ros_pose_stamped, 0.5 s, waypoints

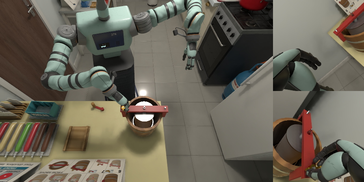R 559 -7 1011, 0 0 -100, 80 60 0, 18, tips 17 24 105, 18 54 105, 2 55 106. L 439 370 1095, 1 0 -100, -99 17 -1, 55, tips 13 -5 104, 18 -73 105, 3 -73 105. Base. Camera 856 -7 1608, -52 12 -84, 26 97 -2
right_pose: {position: {x: 0.5585, y: -0.0070, z: 1.0111}, orientation: {x: -0.445, y: -0.895, z: -0.001, w: 0.002}}
right_gripper: {position: 0.0178}
right_thumb: {thumb_x: 0.0167, thumb_y: 0.0241, thumb_z: 0.1048}
right_index: {index_x: 0.0175, index_y: 0.0541, index_z: 0.1054}
right_middle: {middle_x: 0.0024, middle_y: 0.0548, middle_z: 0.1058}
left_pose: {position: {x: 0.4386, y: 0.3703, z: 1.0952}, orientation: {x: -0.643, y: 0.766, z: -0.003, w: 0.001}}
left_gripper: {position: 0.0549}
left_thumb: {thumb_x: 0.0129, thumb_y: -0.0054, thumb_z: 0.1045}
left_index: {index_x: 0.0177, index_y: -0.0727, index_z: 0.1055}
left_middle: {middle_x: 0.0035, middle_y: -0.0731, middle_z: 0.1053}
base: {forward: 0.0000, left: 0.0000, turn_left: 0.000}

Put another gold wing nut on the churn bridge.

right_pose: {position: {x: 0.5392, y: -0.0612, z: 1.0551}, orientation: {x: -0.467, y: -0.885, z: -0.001, w: 0.000}}
right_gripper: {position: 0.0150}
right_thumb: {thumb_x: 0.0139, thumb_y: 0.0252, thumb_z: 0.1045}
right_index: {index_x: 0.0175, index_y: 0.0536, index_z: 0.1055}
right_middle: {middle_x: 0.0034, middle_y: 0.0531, middle_z: 0.1049}
left_pose: {position: {x: 0.4510, y: 0.3267, z: 1.1021}, orientation: {x: -0.643, y: 0.766, z: -0.003, w: 0.002}}
left_gripper: {position: 0.0323}
left_thumb: {thumb_x: 0.0129, thumb_y: -0.0160, thumb_z: 0.1044}
left_index: {index_x: 0.0177, index_y: -0.0613, index_z: 0.1055}
left_middle: {middle_x: 0.0035, middle_y: -0.0621, middle_z: 0.1048}
base: {forward: -0.0001, left: 0.0001, turn_left: 0.000}
